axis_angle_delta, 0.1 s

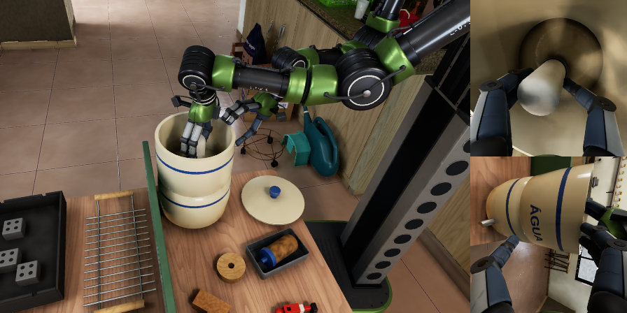R 547 58 246, 73 51 -45, 37 26 89, 96, tips 0 -57 146, 12 56 146, -12 56 146. L 652 131 232, 13 24 -96, -43 -86 -27, 42, tips 0 29 144, 12 -30 146, -12 -30 146. Base. Camera 640 788 806, -11 -74 -67, -99 5 10

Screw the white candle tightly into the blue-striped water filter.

right position: -0.3 -0.2 -1.6; rotation: -0.54 0.84 -0.01 2.9; gripper: 8.1; thumb: 0.0 0.0 0.0; index: 0.0 -2.8 0.0; middle: 0.0 -2.8 0.0
left position: 0.0 0.1 -0.1; rotation: 0.00 0.01 -1.00 36.5; gripper: 2.7; thumb: 0.0 -3.0 -1.2; index: 0.0 2.7 -0.9; middle: 0.0 2.7 -0.9
base: 0.0 0.0 0.0
